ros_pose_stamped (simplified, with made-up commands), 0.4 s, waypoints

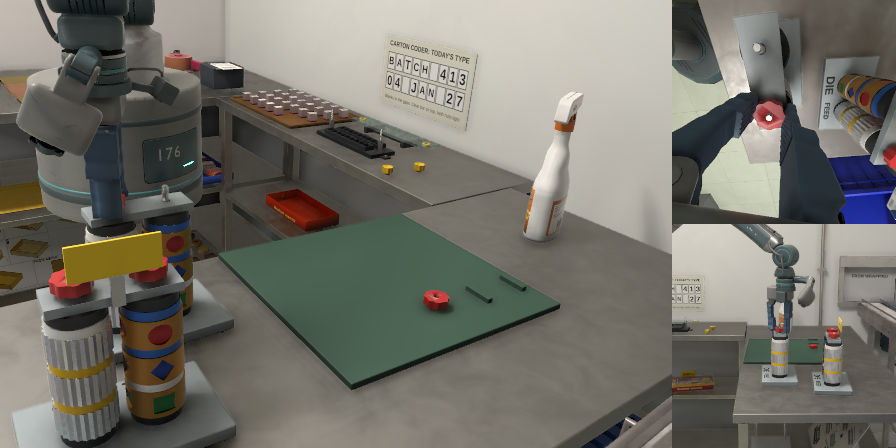R 517 -428 189, 0 0 -100, 72 -69 0, 34. Camera 1083 -844 477, -48 78 -41, 83 55 7
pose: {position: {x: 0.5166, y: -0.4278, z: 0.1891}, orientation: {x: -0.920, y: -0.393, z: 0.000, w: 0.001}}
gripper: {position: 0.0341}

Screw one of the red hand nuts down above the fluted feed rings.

pose: {position: {x: 0.5161, y: -0.4275, z: 0.1874}, orientation: {x: -0.923, y: -0.385, z: 0.000, w: 0.002}}
gripper: {position: 0.0440}
